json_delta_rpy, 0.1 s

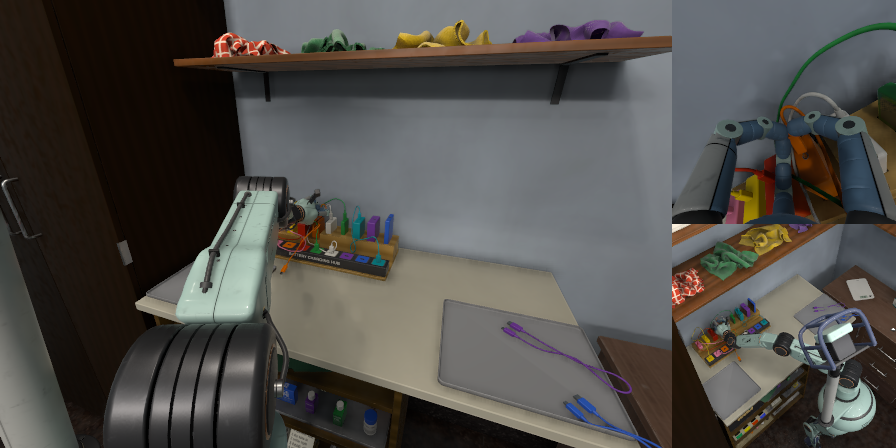R 841 289 139, 97 -7 -22, -23 -44 -87, 2, tips 0 -4 132, 12 6 132, -9 4 132. Base. Camera -150 -185 551, 85 35 -40, 38 -93 0

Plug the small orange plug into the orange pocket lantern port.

{"arm": {"position": {"x": -0.1, "y": 0.0, "z": -1.4}, "grip": 0.00, "index": {"index_x": 1.4, "index_y": 0.5, "index_z": 0.9}, "middle": {"middle_x": -1.3, "middle_y": 0.5, "middle_z": 0.9}}}
